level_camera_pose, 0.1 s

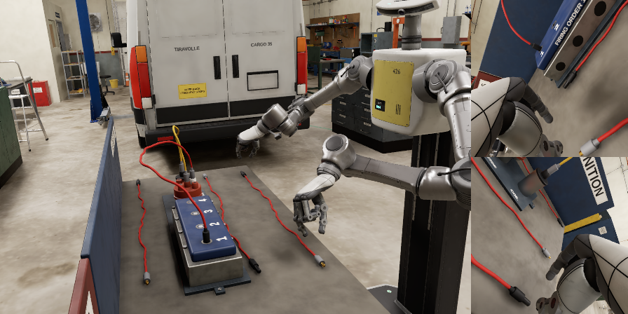R 19 504 1652, -13 90 41, -98 -6 -18, 18, tips 15 27 134, 17 75 136, 6 47 80, -11 43 71. L 181 505 952, 8 90 -43, 94 8 33, 18, tips 15 -27 134, 17 -75 135, 7 -47 80, -11 -43 71. Base. Camera 604, -1 29 96, 100 5 0
R505626663487590541402494482018t500500500i500500500m500500500r500500500 L545626488508590457594508533018t500500500i500500500m500500500r500500500 B500500500

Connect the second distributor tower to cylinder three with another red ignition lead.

R503629665487584552403499477017 L548630489513584448596502528018
